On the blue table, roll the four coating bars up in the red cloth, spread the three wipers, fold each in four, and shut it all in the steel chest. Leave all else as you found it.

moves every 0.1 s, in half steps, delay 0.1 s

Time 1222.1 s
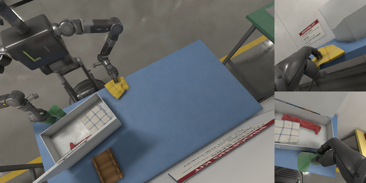C567 R338747314510596525531521407000t514533625i524549625m506548626r490542558l478541553e246704318 L437793399530573439451567556053t515487624i524419625m507419625r490460566l479461559e451715469

L495476512503502503500
L503456500506504505500t500499500
L509442492508506507500
L509442492508508507500
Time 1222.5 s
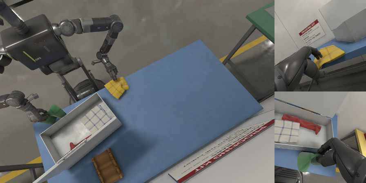C567 R338747314510596525531521407000t514533625i524549625m506548626r490542558l478541553e246704318 L436788401527576441450564559050t515486624i524421625m507421625r490460566l479461559e451706474

L509442492506508505500
L510442488508508507500
L520442467516508512500
L530440447523508517500
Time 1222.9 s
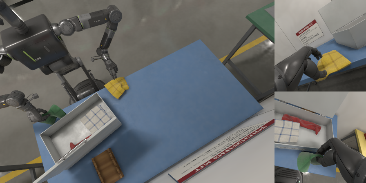C567 R338747314510596525531521407000t514533625i524549625m506548626r490542558l478541553e246704318 L438776399521580444451558565050t515486624i524421625m507421625r490460566l479461559e449692483

L532442435524510521500
L531444437524510521500
L527450444521510518500
L522458453518508516500
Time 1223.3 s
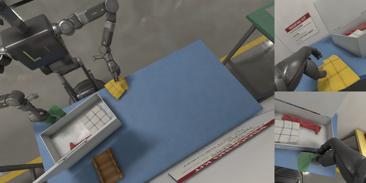C567 R338747314510596525531521407000t514533625i524549625m506548626r490542558l478541553e246704318 L444765387506591458449539577050t515486624i524421625m507421625r490460566l479461559e447685487

Re500500500 L519462456517506514500e507492485
L509462453514504515500t500498500i500501500
L489464446513502516500t500494500i500503500m500502500r500500498l500500499
L474460438511500515500t500499500i500501500m499500500r499500500l500500501
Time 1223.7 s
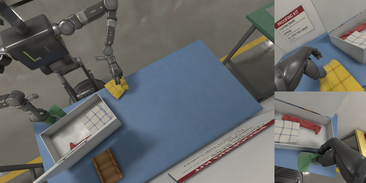C567 R338747314510596525531521407000t514533625i524549625m506548626r490542558l478541553e246704318 L447758378495595468449525582049t515485624i524421625m507421625r490460566l479461559e449686483

L466462436511498515500t500495500i500503500m500503500r500500499l500500499
L466462436513498516500t500501500i500501500m500501500r500500501l500500501
L466462436513498516500i500499500
L464462437511500518500i500499500
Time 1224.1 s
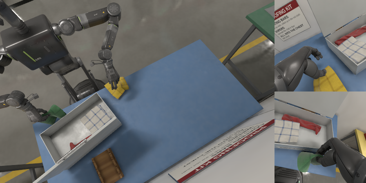C567 R338747314510596525531521407000t514533625i524549625m506548626r490542558l478541553e246704318 L440750365484596476446512583043t515482625i524424625m506423625r490460565l478461559e454697472

L466462439510500516500
L472468450509498513500
L484482473
L494494492502500501500
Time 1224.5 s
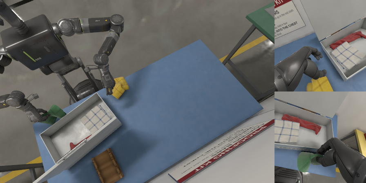C567 R338747314510596525531521407000t514533625i524549625m506548626r490542558l478541553e246704318 L434744354474595483445500583045t515483624i524423625m506423625r490460566l478461560e456704458

hold
hold
hold
hold
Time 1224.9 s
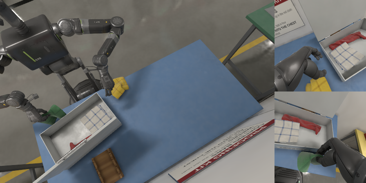C567 R338747314510596525531521407000t514533625i524549625m506548626r490542558l478541553e246704318 L434744354474595483445500584045t515483624i524423625m506423625r490460566l478461560e456704458

hold
L497498500
L497498500
hold
hold
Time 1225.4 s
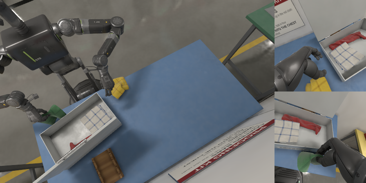C567 R338747314510596525531521407000t514533625i524549625m506548626r490542558l478541553e246704318 L433744354474595483445500584045t515483624i524423625m506423625r490460566l478461560e456704458

hold
hold
hold
hold
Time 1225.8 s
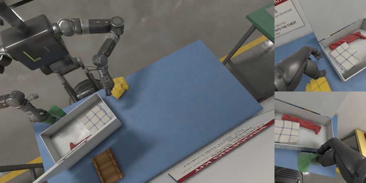C567 R338747314510596525531521407000t514533625i524549625m506548626r490542558l478541553e246704318 L433744354474595483445500584045t515483624i524423625m506423625r490460566l478461560e456704458

hold
hold
hold
hold
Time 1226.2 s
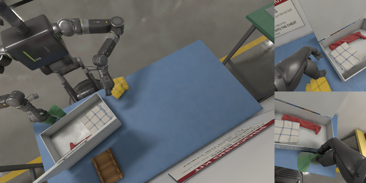C567 R338747314510596525531521407000t514533625i524549625m506548626r490542558l478541553e246704318 L433744354474595483445500584045t515483624i524423625m506423625r490460566l478461560e456704458

hold
hold
hold
hold
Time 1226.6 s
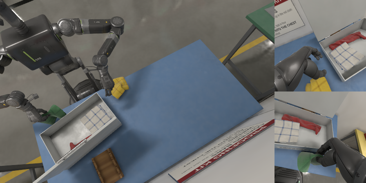C567 R338747314510596525531521407000t514533625i524549625m506548626r490542558l478541553e246704318 L433744354474595483445500584045t515483624i524423625m506423625r490460566l478461560e456704458

hold
R502478501 L484488494497498503500
R503456503497498500500 L471476485495496506500
R503444503496496499500 L463470481493496508500
R503444503 L462470480495496509500
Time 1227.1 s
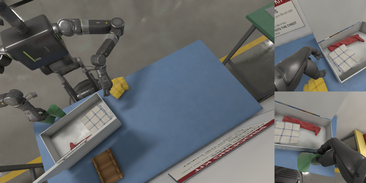C567 R338740314510597523532519407000t514533625i524549625m506548626r490542558l478541553e247701317 L429740351471594480443500582045t515483624i524423625m506423625r490460566l478461560e457705455

R504448501498496499500 L463470481495496509500
R507452501497496497500 L463470481495496506500
R508460499 L466472481495496506500
R508464499497498500500 L467474480495496506500
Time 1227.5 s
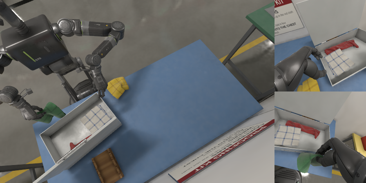C567 R340731314511597522534517408000t514533625i524549625m506548626r490542558l478541553e249698315 L421734347467591476441500581045t515483624i524423625m506423625r490460566l478461560e457707449

R511468496497498500500 L470474480496498507500
R513474498497498500500 L470474480495498506500
R514476496498498499500 L470474480495498506500
R514476496498498499500 L470474480495498506500
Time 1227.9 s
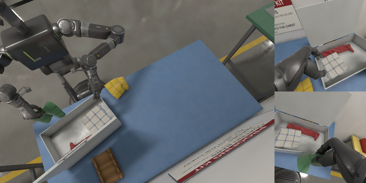C567 R343725313511597521535516408000t514533625i524549625m506548626r490542558l478541553e253695314 L415729342463589472440500580045t515483624i524423625m506423625r490460566l478461560e456709442

R517478493497498497500 L472474481496498505500
R520480489497496497500 L470476480496498505500e497498463
R527484484496496499500 L469476478496498505500
R534490476 L469476478495496506500
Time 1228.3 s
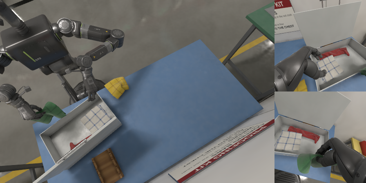C567 R347722311511598519538513408000t514533625i524549625m506548626r490542558l478541553e257694312 L409725338461587469438500579045t515483624i524423625m506423625r490460566l478461560e456709434

R540496472496498499500 L470476480496496505500
R543496468497496497500e531494492 L469476478496498505500
R544496467497496497500 L469478478496498505500
R543498466496496499500 L467478480496498505500
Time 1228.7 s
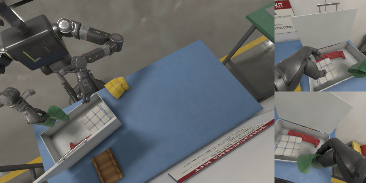C567 R356721304511598517540512409000t514533625i524549625m506548626r490542558l478541553e264693311 L403720332458584466437500577045t515483624i524423625m506423625r490460566l478461560e454710425

R544498467494496498500 L467476480496498505500
R542498470 L470478480496498505500
R527498481497498497500 L481486489
hold
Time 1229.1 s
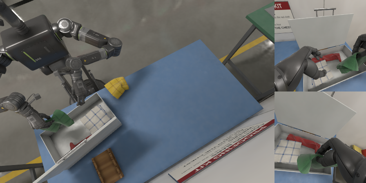C567 R364721297512598515542509410000t514533625i524549625m506548626r490542558l478541553e271693310 L398716328456582464436500577045t515483624i524423625m506423625r490460566l478461560e452710418

hold
L497498503
hold
hold
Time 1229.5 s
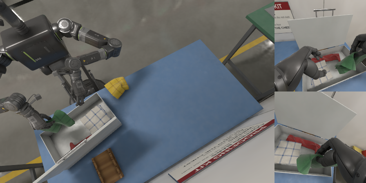C567 R364721298512598515542508410000t514533625i524549625m506548626r490542558l478541553e271694310 L397716328456582463436500577045t515483624i524423625m506423625r490460566l478461560e452710418

hold
hold
R497498500
hold
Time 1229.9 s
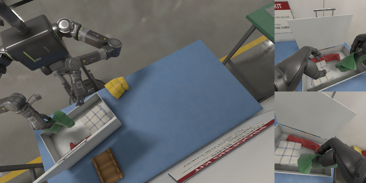C567 R364721297512598515542508410000t514533625i524549625m506548626r490542558l478541553e271694310 L397716328456582464436500577045t515483624i524423625m506423625r490460566l478461560e452710418

R499498502
hold
hold
hold
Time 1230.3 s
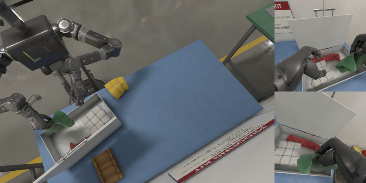C567 R364722297512598515542508410000t514533625i524549625m506548626r490542558l478541553e271694310 L397716328456582463436500577045t515483624i524423625m506423625r490460566l478461560e452710418

hold
hold
hold
hold
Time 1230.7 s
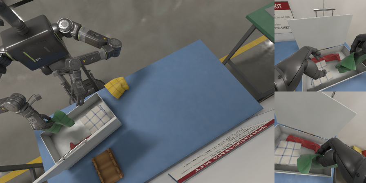C567 R364722297512598515542508410000t514533625i524549625m506548626r490542558l478541553e271694310 L397716328456582463436500577045t515483624i524423625m506423625r490460566l478461560e452710418

hold
hold
hold
hold
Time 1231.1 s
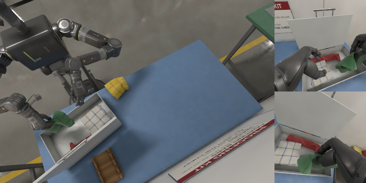C567 R364722297512598515542508410000t514533625i524549625m506548626r490542558l478541553e271694310 L397716328456582463436500577045t515483624i524423625m506423625r490460566l478461560e452710418

hold
hold
hold
hold
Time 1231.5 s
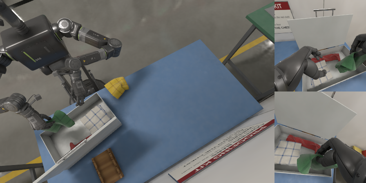C567 R364722297512598515542508410000t514533625i524549625m506548626r490542558l478541553e271694310 L397716328456582463436500577045t515483624i524423625m506423625r490460566l478461560e452710418

hold
hold
hold
hold
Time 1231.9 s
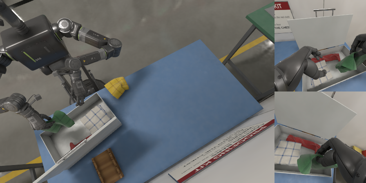C567 R364722297512598515542508410000t514533625i524549625m506548626r490542558l478541553e271694310 L397716328456582463436500577045t515483624i524423625m506423625r490460566l478461560e452710418

hold
hold
hold
hold
